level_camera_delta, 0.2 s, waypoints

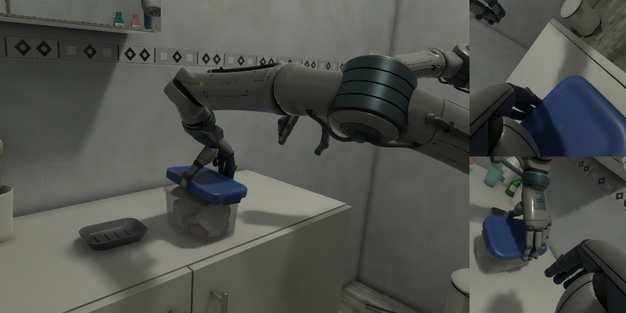R 158 172 850, -21 98 3, -97 -21 11, 70, tips 15 5 122, 21 90 123, 4 90 123, -13 91 120, -28 91 104. L -43 257 794, -24 96 11, -68 -9 -73, 93, tips 15 19 118, 21 -112 115, 4 -110 120, -12 -112 116, -28 -102 98. Camera 1167, 1 24 97, 100 -6 0

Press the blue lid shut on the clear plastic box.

R500500500500500500499t500500500i500500500m500500500r500500500l500500500 L494504506t499467505i499524506m500512502r500505502l500499500
